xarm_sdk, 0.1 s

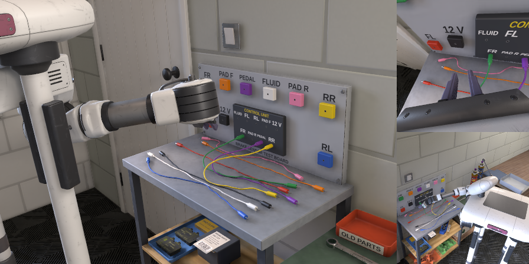R 790 -111 112, 70 4 -71, 5 -100 0, 24. Camera -344 -784 572, 79 51 -34, 52 -85 -7
arm.set_servo_cartesian([789.6, -110.9, 112.0, -179.9, -44.9, 2.7])
arm.set_gripper_position(183)

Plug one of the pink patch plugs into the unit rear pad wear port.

arm.set_servo_cartesian([816.3, -71.5, 91.0, -179.9, -44.9, 8.7])
